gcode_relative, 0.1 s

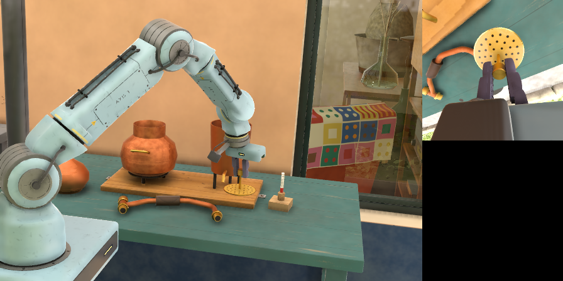R 429 492 140, 7 19 -98, 94 -34 0, 17. Camera 639 -1081 669, -18 95 -27, 98 20 5

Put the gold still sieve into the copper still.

G91 G1 X-15.5 Y9.1 Z15.5 A0.0 B0.0 C1.3 S0.0
